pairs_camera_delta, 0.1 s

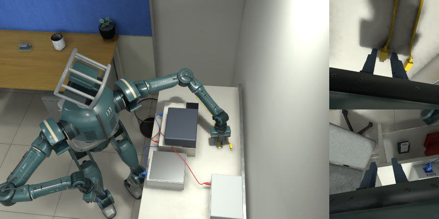R -312 437 1625, 37 58 73, 5 -79 61, 34. L 321 196 1930, 5 72 70, 100 -8 0, 31. Base. Camera 1680, -4 -61 -79

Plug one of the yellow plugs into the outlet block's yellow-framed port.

R: position x=+0 y=+0 z=+0 | L: position x=+0 y=+4 z=+5 rotation rx=+0.1 ry=+0.0 rz=+0.0 | base forward=+0 left=+0 turn_left=+0.0
